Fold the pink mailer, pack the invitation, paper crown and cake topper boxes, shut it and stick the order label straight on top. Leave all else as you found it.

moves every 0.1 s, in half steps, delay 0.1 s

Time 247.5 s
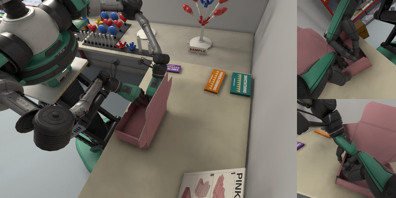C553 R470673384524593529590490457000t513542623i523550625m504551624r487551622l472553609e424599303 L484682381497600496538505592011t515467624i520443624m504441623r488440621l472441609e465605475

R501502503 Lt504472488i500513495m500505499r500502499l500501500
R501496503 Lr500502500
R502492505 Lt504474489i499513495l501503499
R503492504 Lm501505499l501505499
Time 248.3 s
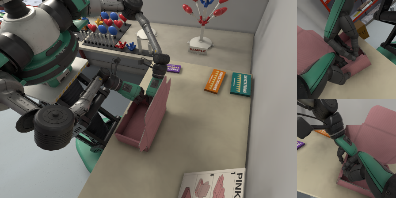C553 R469671384522594528590492457000t513543623i522552626m504551624r487551622l472553609e424598303 L484682381497600495539506592004t516463623i522444624m504443624r488442620l472443609e465605475

Rt501503499i499498499
hold
R501502498i500498500e503494499 Lt502480493i499510497m500504499l501501500
R498506495500496500500t501503500 Lt501485495i499507497m500502499r500500501
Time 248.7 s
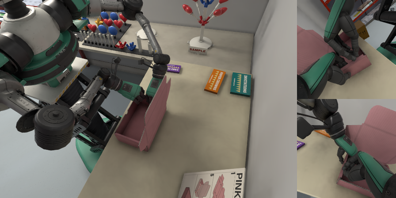C553 R469671384522593528590492457000t513543623i522552625m504551624r487551622l472553609e425598303 L484682381497600495539506592004t515463623i521445624m504444624r488442620l472443609e465605475

R497512494 Lt501488497i500506498
R498518495t501506498i499496498 Lt500491497i500504498m500501499
R500524496t501510496i498493497m500499499 Lt500492498i500504499m500501500
R500532496t501510497 Lt500493498i500503499r500501500l500501500
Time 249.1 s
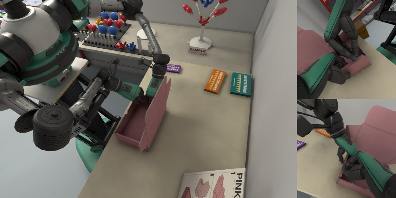C553 R469672384523593529590490458000t514544623i522552626m504551624r487551622l472553609e424598302 L484682381498600495538505592006t515464624i521444625m504443624r487442621l473442609e465605475

R498536495t502508498i499494498 Lt500495499
R497540494i499495498 Li500503499
R498542495t502507498m500501500
Lt501495498m500501499
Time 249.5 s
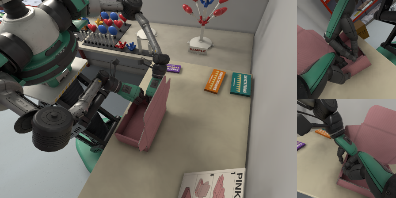C553 R469672384525592529590489458000t514545623i522551625m504551624r487551622l472553609e424599302 L483682381497600495538505592007t514465624i521444625m504443624r487442622l472442609e465605475

R504500500500500500500 L504502500500500500500
hold
Lt501494499i500505499m500502500
Li500504499
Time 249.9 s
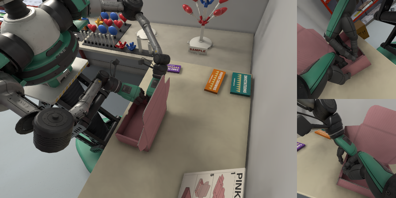C553 R470672384526592529590489458000t513545623i522552626m504553624r487551622l472553609e424600302 L484682381497600496538505592006t515464624i521444625m504443624r487442622l472443609e465605475

hold
R496488486t502503499i499497499m500502500r500503500l500502501 Lt501490497i499507497m501503499r500501499
R490458460t501486502i501512502m500510501r499513502l498515503e481462460 Lt502483494i499511496m501505498r500502499
R484440434498498503500t502471503i502530502m499529502r499532501l498528502e466442435 L503500499t502481493i499512495m501505497l500502500
